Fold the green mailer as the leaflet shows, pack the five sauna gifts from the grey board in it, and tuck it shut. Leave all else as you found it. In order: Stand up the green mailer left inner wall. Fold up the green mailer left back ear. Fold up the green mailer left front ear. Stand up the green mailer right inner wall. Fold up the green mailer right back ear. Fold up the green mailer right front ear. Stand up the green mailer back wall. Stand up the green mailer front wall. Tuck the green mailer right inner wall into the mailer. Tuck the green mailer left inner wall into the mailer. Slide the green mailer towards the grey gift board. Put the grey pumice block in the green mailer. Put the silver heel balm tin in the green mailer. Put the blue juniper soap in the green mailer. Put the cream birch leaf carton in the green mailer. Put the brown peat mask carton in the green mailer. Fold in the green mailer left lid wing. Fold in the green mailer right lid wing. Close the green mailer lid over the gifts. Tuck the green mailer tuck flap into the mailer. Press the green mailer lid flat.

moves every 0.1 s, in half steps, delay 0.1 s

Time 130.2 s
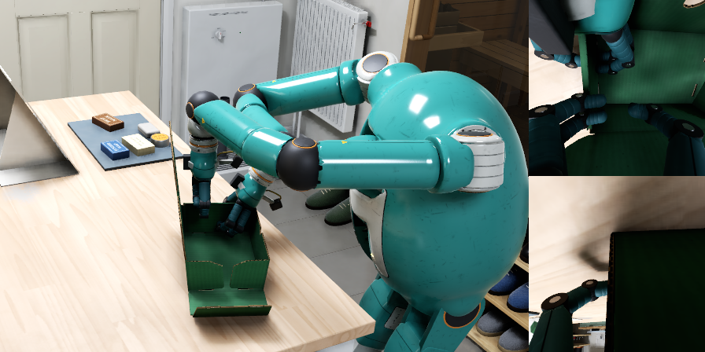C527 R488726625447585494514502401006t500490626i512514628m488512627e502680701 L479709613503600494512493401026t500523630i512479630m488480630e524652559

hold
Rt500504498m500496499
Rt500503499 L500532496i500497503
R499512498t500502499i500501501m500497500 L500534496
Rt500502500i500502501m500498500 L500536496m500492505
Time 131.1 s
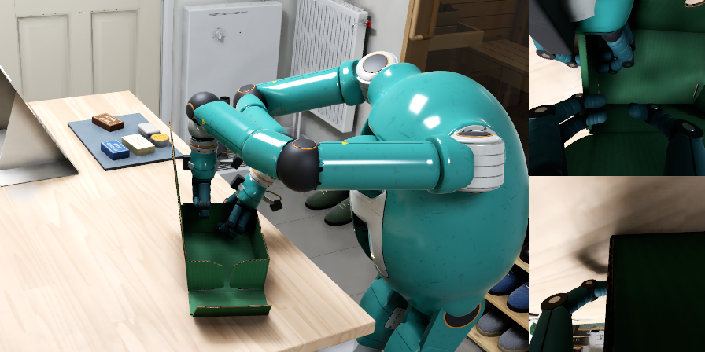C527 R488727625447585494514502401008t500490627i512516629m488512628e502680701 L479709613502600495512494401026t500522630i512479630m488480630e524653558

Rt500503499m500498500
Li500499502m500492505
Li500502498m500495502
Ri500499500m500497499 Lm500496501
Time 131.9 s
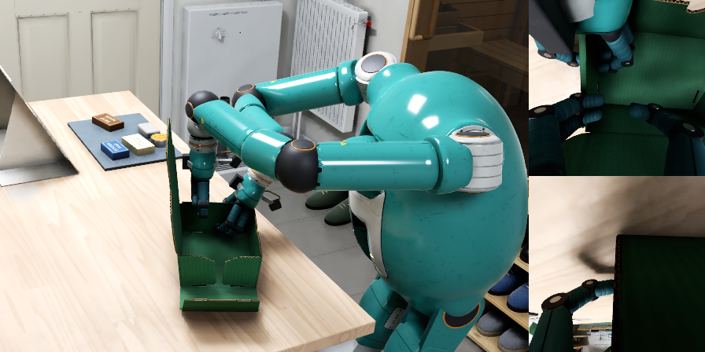C527 R488726625447585494514502401007t500490627i512516629m488513629e502680701 L479709613502600495512495401036t500526630i512475631m488471634e524652558

Rt500497500i500504500m500503500 L501478502t500514513m500478511
Rt500497500i500504500m500505500 L505470492504500499500i500495506m500483507
Rt500489501i500510500m500509500 L513470478509500501500i500496503m500488504
R502500499t500479502i500520508m500517502 L518480463514502503500m500499502
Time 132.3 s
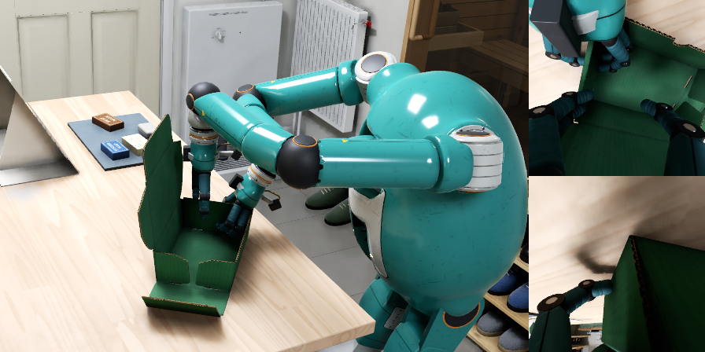C527 R488726625447585494514502401015t500486627i512521629m488516629e502680701 L480703612502600497512497401073t500542643i512460643m488445646e525650557

R500494500t500477509i500531518m500523514 L522488456517502506500m500511499
R500492500t500479515i500528517m500521516 L525492452519500506500t500501500i500499501m500514499
R501496502t500486514i500524512 L527494452519500506500t500501500m500511498
R500502500i500523505 L525494452518502504500
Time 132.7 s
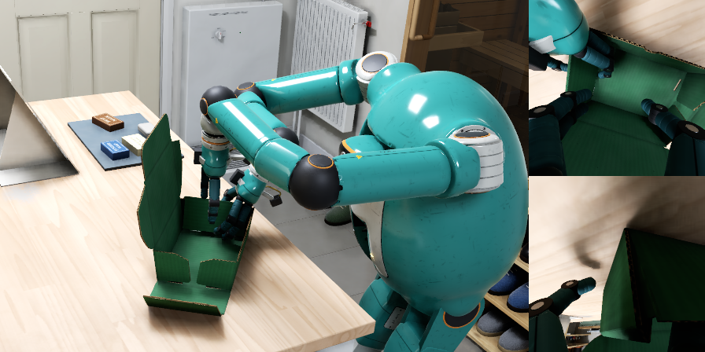C527 R488723625447585494514502401057t500464636i512538642m488538641e502678701 L484699604497600508511508401071t500543644i512457645m488452646e530651540

R499502498i500520502m500501501 L523492453518502504500e542508424
R499500498t500498501 L522492451519502506500
R499494498t500500499i500508500 L525492452519502506500
R500490500i500494500 L526492454519502506500
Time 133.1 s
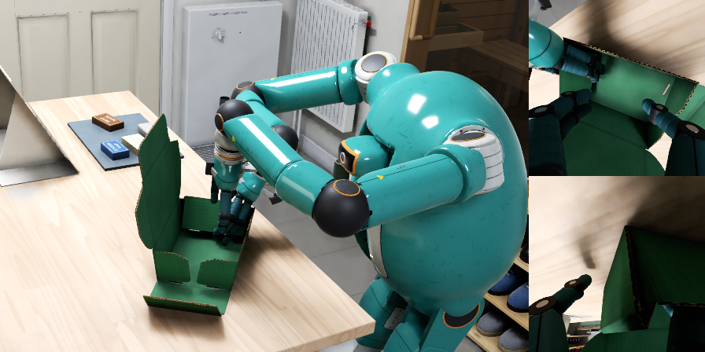C527 R488722625448585494514502401080t500455645i512561648m488543645e501678701 L490697592492597524509524403070t500544644i512457645m488457645e539653523

R500490500i500485499 L524492455518500504500
R499494498500500496500i500486498 L519494444522502502500
R499498496503502490500i500488497 L514496424531504503500
R500500494505502485500i500492497 L511496410536502504500
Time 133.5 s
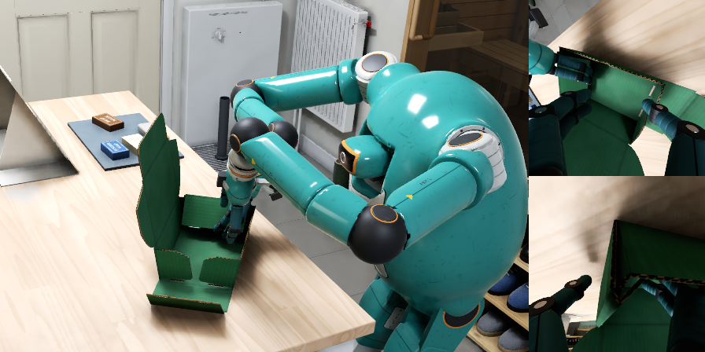C527 R488720625449586495514502401073t500456644i512549647m488543645e501677700 L495695581488591539506540409070t500544644i512457645m488457645e552657509

R501502491505502485500i500494498 L510496407537502501500
R499502492503502486500i500497499 L508496407537504501500
R499502492503502486500i500500501e493486488 L509498409536504504500e568516470
R500502489504502483500i500501501e490472485 L508498414534502504500
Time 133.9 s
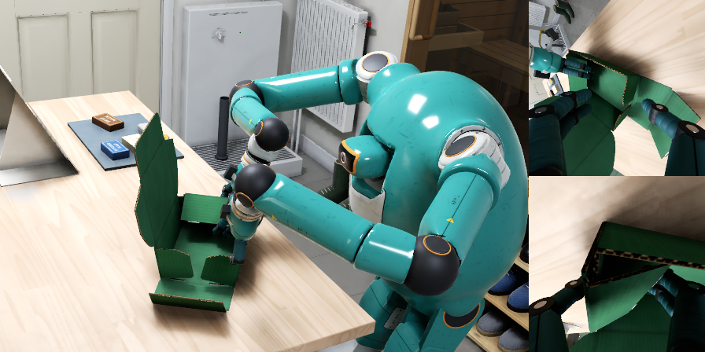C527 R488720623459591498513504401070t500456644i512542645m488543645e500676697 L498693561487576563503564423070t500544644i512457645m488457645e571662498

R500504487505502479500e491476482 L509498422531502503500
R499506485506502476500 L507500446522502500500
R499506485507504474500 L502500478
R499506485507504472500e496492474
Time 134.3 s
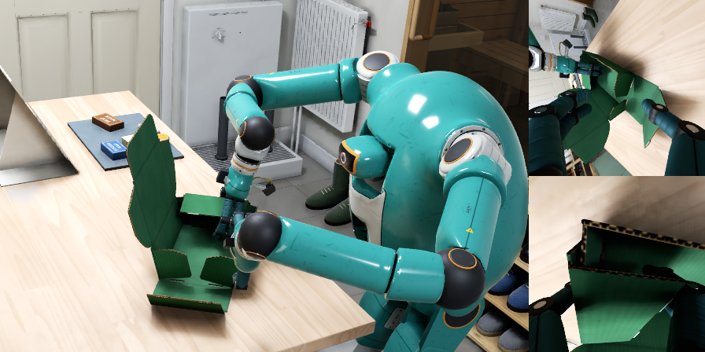C527 R488721620474596503511506401071t500455644i512543646m488543645e498672693 L499692547486562577500578437070t500544644i512457645m488457645e581665494

R499506485507502472500e495480474
R500510487504502482500e497484480
R500520494502502493500e499500492 L500504500500500500500
R500524500t500501501
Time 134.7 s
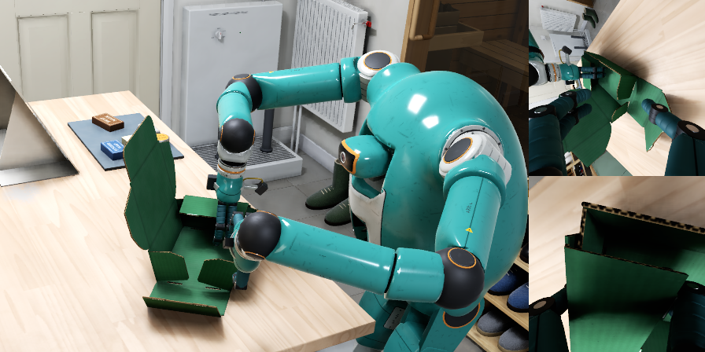C527 R488722617490599508510509401071t500455644i512543646m488543645e498669687 L499692547487563577500577437070t500544644i512457645m488457645e581665494

R501526502 L500502500
R501528502t500503500
hold
Rt500504500
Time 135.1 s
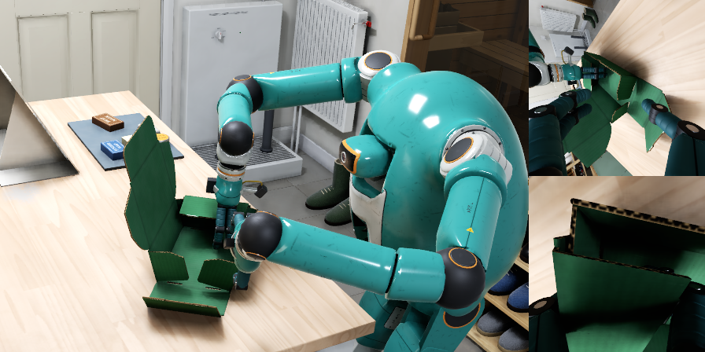C527 R488724617491599505510506401072t500454644i512542643m488543645e498670688 L500692547487563577500577437070t500544644i512457645m488457645e581665494

hold
Rt500505500i500502503
hold
Ri500503503
Rt500506500 L495496498
Ri500503504
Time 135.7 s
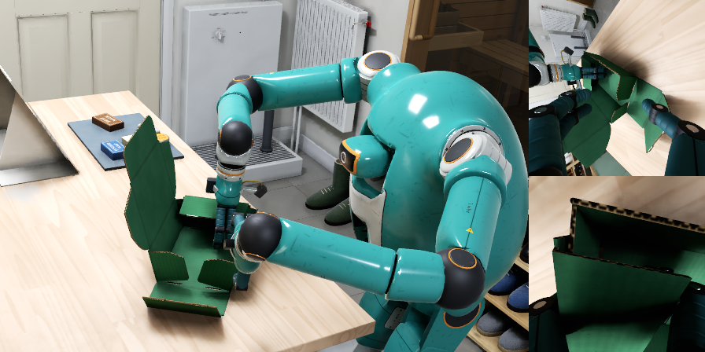C527 R488724617491599505510506401071t500454644i512542644m488543645e498670688 L500692547487563577500577437070t500544644i512457645m488457645e581666494

Ri500504504
Rt500506500
Rt500507500
Ri500505504 L496500500499498498500t500505501i500495501m500495501
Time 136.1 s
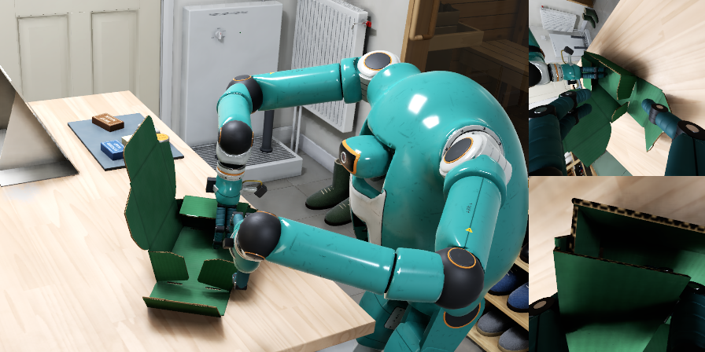C527 R489724617491599505510505401071t500455644i512542644m488543645e498670688 L499692547487563577500577437070t500544644i512457645m488457645e580665494

L490502497501492485500t500514501i500486501m500486501
Rt500507500 L483504496501486474500t500519501i500481501m500479501
Ri500506503 L481506494500484470500t500526501i500477501m500474501
Rt500508499 L481506494500482470500t500517501i500485501m500482501
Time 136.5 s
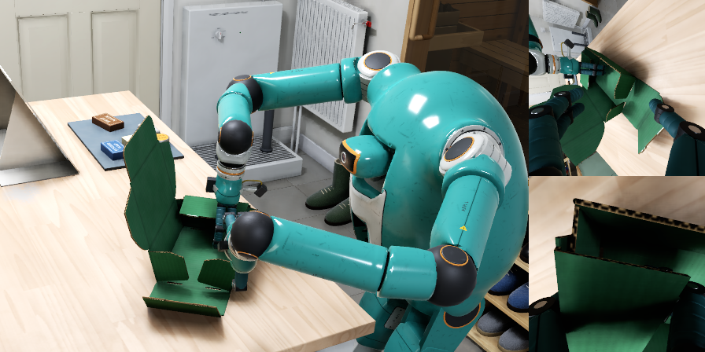C527 R489724617491600504510505401071t500455644i512542645m488543645e498670688 L497692547490564576515577438099t500558646i512443647m488442647e578665495

L481506494501482470500i500489500m500489500
L481504494501482470500t500506499i500494500
Ri500507503 L482506496501484470500t500504499i500496499
L481506494500484470500t500502499
